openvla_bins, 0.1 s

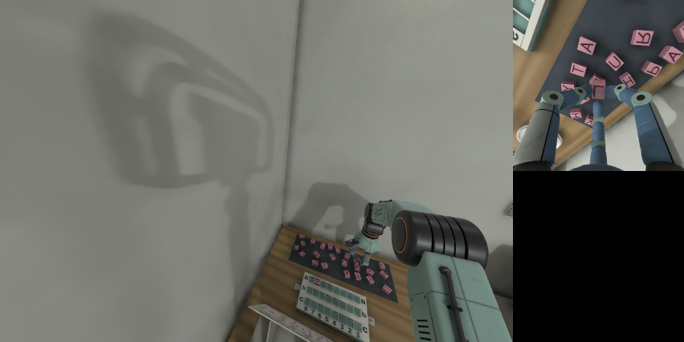R 455 387 752, 0 90 44, 30 -42 85, 20, tips 0 -19 147, 16 10 146, -14 8 145. Base. Camera 742, 0 -90 -44

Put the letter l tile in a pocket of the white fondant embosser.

111 134 115 128 111 119 10 128 128 128 128 128 128 128 128 128 128 128 128
